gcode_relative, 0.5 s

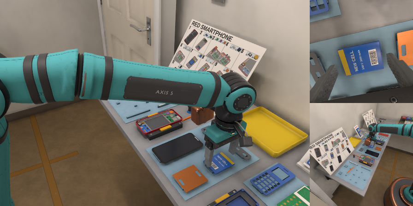R 684 -319 40, 0 0 -100, -98 17 0, 86. Camera 195 -589 594, 53 63 -57, 76 -65 0

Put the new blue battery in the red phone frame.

G91 G1 X0.1 Y0.5 Z-16.7
